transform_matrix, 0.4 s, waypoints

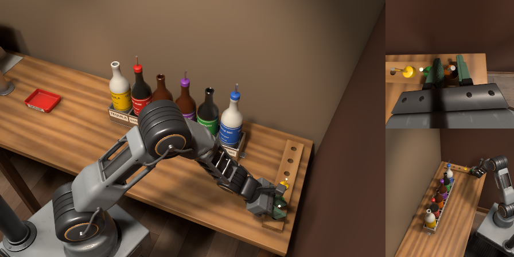R 474 -358 898, 34 -74 -58, -91 -41 0, 28. Camera -84 -461 1844, 52 40 -76, 62 -78 1
matrix: 0.237 -0.911 0.337 0.474 -0.526 -0.412 -0.744 -0.358 0.817 -0.001 -0.576 0.898; gripper: 0.028

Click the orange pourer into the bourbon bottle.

matrix: 0.262 -0.894 0.364 0.479 -0.512 -0.449 -0.733 -0.302 0.818 0.006 -0.575 0.964; gripper: 0.016
